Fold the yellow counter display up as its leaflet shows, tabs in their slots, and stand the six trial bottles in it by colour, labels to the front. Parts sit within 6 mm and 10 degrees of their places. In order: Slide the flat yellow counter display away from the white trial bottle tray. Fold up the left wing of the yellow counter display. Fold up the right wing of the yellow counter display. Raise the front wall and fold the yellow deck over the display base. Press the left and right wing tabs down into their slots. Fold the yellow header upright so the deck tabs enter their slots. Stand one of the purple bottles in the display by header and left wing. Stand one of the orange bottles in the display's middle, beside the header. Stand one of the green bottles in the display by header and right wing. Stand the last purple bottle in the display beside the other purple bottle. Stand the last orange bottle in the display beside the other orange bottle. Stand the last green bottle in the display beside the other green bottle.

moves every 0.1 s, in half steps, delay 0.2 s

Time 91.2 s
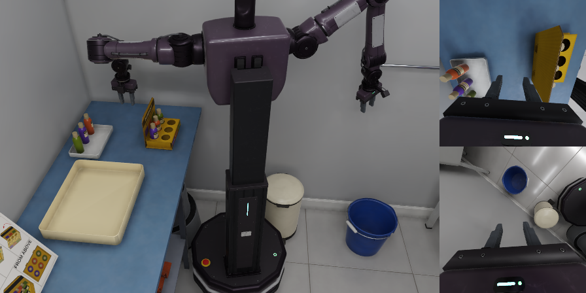C541 R667768620519597517421526445044e637627602 L381780647500600500597500475044e390673584

L384518464
L383518466501502502500
L387516467
L404514470
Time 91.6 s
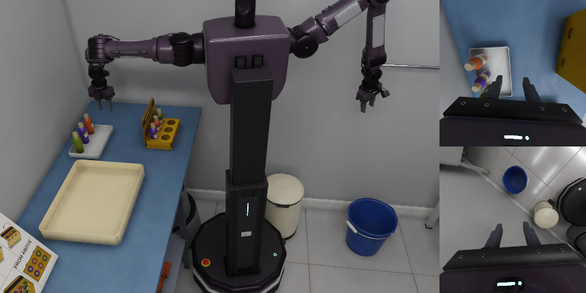C541 R667768620519597517421526445044e637627602 L354785639500600500596500474044e390675589

L419512474
L429510479
L455504487501502502500
L484498494
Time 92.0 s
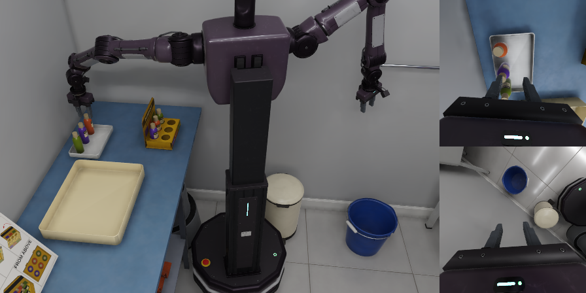C541 R667768620520597517421526445044e637627602 L334788634500600500596500473044e395684602

hold
hold
hold
hold
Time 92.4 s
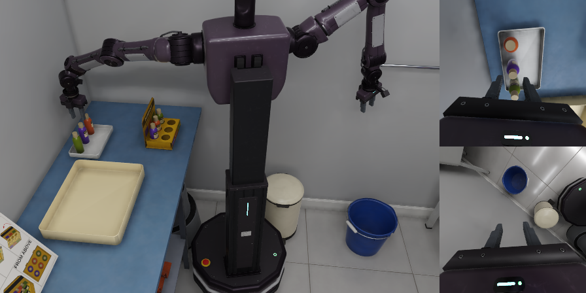C541 R667768620520597517421526445044e637627602 L330789632500600500596500472044e395686603

hold
L503496501
hold
hold
